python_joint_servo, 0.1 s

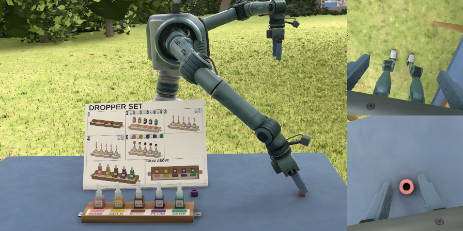R joints 53 76 -94 60 -52 25 -40, 448 -628 33, 50 0 -86, 0 -100 0, 42. L joints 108 23 -95 91 -73 92 -112, 461 62 350, 0 0 -100, 0 -100 0, 110. Torso joints 477. Base. Camera 187 -1943 612, -9 96 -25, 100 8 -4
right.servo_j([0.934, 1.320, -1.637, 1.039, -0.904, 0.442, -0.697])
right.gripper.move(0.042)
left.servo_j([1.884, 0.402, -1.650, 1.590, -1.282, 1.610, -1.958])
left.gripper.move(0.110)
torso.move(0.477)
base.move(0.000, 0.000, 0.000)

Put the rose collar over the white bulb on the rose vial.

right.servo_j([0.901, 1.295, -1.621, 1.005, -0.866, 0.434, -0.738])
